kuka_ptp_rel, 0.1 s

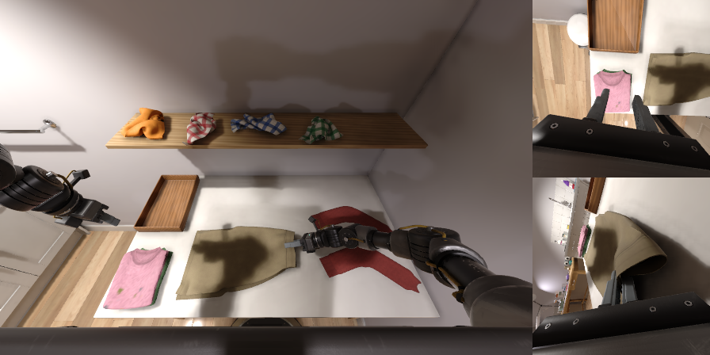R joints 43 32 -100 67 -9 33 -93, 434 -96 821, 1 90 -44, 58 -36 -73, 5. L joints 112 81 -117 122 -75 -5 -59, 396 490 1113, 17 -3 -99, -17 -99 0, 41. Torso joints 915. Base. Head 0 48. Camera 129 0 1609, 67 0 -74, 0 -100 0

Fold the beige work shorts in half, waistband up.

R: PTP_REL {A1 0.00, A2 0.10, A3 -0.03, A4 -0.11, A5 0.00, A6 0.20, A7 -0.04}
R: GRIP(0.0)
L: PTP_REL {A1 0.12, A2 0.17, A3 0.10, A4 -0.11, A5 -0.27, A6 0.10, A7 0.23}
SET_base({forward 0.0, left 0.0, turn_left 0.30})
